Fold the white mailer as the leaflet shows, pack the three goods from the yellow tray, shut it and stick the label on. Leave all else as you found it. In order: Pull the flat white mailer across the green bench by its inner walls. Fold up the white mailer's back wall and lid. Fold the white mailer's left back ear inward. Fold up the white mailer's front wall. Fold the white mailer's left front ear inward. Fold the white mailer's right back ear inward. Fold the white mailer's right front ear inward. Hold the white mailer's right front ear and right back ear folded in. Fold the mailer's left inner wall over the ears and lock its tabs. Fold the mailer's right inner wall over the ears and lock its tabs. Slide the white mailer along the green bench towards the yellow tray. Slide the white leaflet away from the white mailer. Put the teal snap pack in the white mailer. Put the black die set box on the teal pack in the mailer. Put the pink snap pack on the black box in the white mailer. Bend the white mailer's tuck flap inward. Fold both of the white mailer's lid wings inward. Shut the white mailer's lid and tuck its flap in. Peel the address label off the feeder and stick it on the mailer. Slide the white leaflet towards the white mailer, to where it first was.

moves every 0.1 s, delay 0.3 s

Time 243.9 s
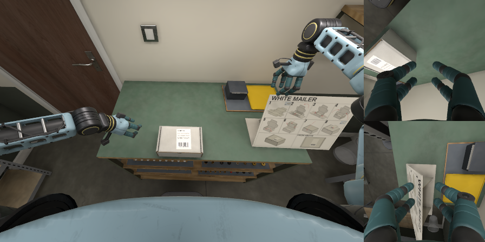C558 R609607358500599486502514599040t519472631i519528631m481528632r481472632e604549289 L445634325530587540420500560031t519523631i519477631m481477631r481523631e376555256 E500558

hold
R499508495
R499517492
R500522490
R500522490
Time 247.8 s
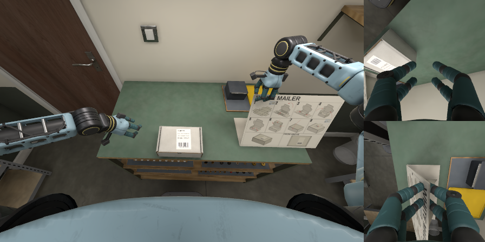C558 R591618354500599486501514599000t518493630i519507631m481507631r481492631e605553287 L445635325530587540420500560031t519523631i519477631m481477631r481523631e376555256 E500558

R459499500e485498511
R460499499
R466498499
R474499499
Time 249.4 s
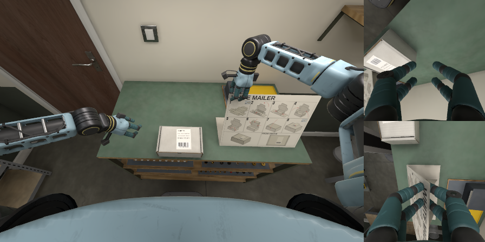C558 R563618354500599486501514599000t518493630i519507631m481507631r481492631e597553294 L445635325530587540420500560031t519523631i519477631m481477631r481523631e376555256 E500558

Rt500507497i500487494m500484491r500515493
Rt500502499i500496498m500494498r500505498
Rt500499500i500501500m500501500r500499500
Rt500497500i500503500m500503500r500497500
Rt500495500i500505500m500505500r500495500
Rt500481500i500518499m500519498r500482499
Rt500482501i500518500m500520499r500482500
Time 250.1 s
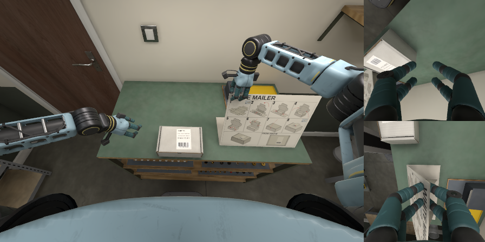C558 R563618355500599486502514599000t518492630i519509631m481508632r481491631e597553294 L445635325530587540420500560031t519523631i519477631m481477631r481523631e376555256 E500558

Ri500514500m500515499
hold
Rm500502500
R500498499r500499500
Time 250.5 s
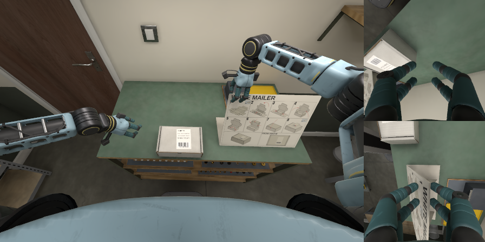C558 R563618355500599486502514599021t518481630i519518631m481518631r481482631e597553294 L445635325530587540420500560031t519523631i519477631m481477631r481523631e376555256 E500558

R500491502
R500481505
R500474508
R500471507t500494500i500506500m500506500r500494500
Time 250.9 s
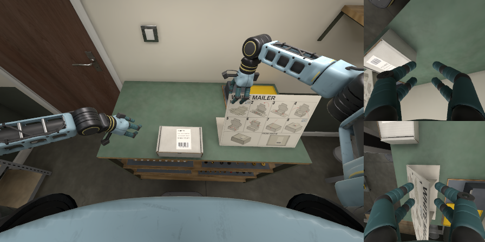C558 R563618355500599486502514599039t518472631i519528631m481528631r481472631e597553294 L445635325530587540420500560031t519523631i519477631m481477631r481523631e376555256 E500558

R500473500502500500500t500490500i500510500m500510500r500490500
R500474490504500500500m500509500
R501477475507500500500
R501480462510500500500e538489470
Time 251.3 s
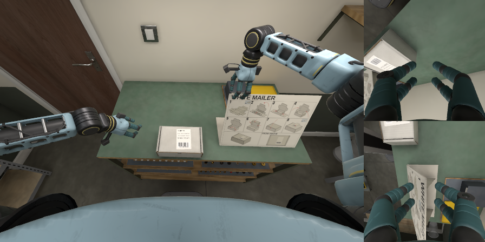C558 R563612357500599486502514599040t518472631i519528631m481529631r481472631e595550295 L445635325530587540420500560031t519523631i519477631m481477631r481523631e376555256 E500558

R501483453511500500500
R500484448512500500500
R499485448511500500500
R498485451511500500500
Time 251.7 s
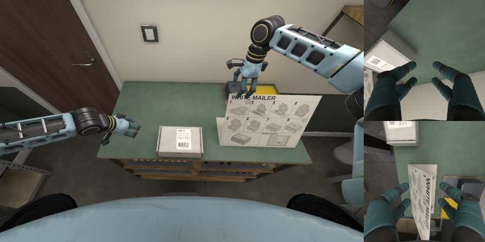C558 R563604353500600491502509600058t518463631i519537631m481537631r481463631e603547289 L445635325530587540420500560031t519523631i519477631m481477631r481523631e376555256 E500558

R498490464507500500500
R499494479
hold
hold
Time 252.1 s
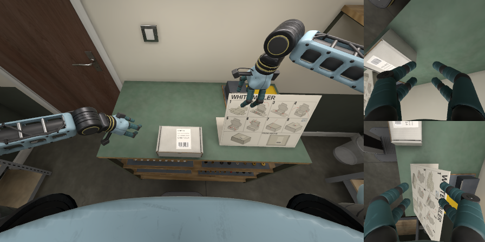C558 R563598338500600506501494600059t518462631i519538631m481538631r481462631e615545276 L445634325530587540420500560031t519523631i519477631m481477631r481523631e376555257 E500558

R500500499
hold
hold
hold
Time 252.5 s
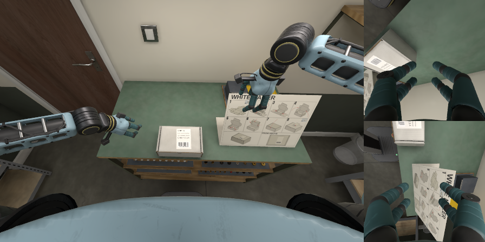C558 R562596332500599510502490599059t518462631i519538631m481538631r481462631e618545273 L445634325530587540420500560031t519523631i519477631m481477631r481523631e376555257 E500558

hold
hold
hold
hold
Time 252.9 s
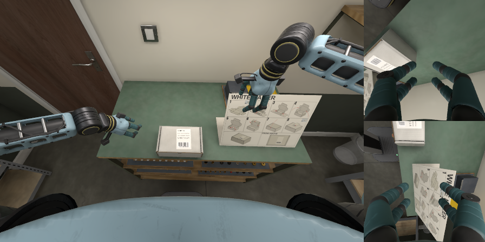C558 R562597332500599510501490599059t518462631i519538631m481538631r481462631e618545273 L445634325530587540420500560031t519523631i519477631m481477631r481523631e376555257 E500558

hold
hold
hold
hold
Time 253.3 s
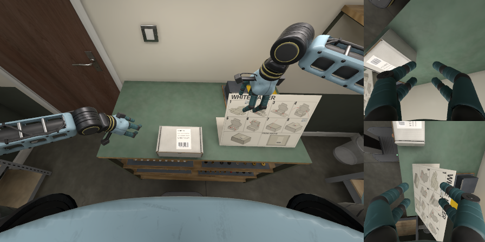C558 R562597332500599510502490599059t518462631i519538631m481538631r481462631e618545273 L445634325530587540420500560031t519523631i519477631m481477631r481523631e376555257 E500558

hold
hold
hold
hold
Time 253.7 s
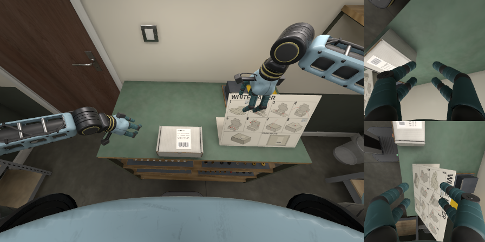C558 R562597332500599510501490599059t518462631i519538631m481538631r481462631e618545273 L445634325530587540420500560031t519523631i519477631m481477631r481523631e376555257 E500558

done
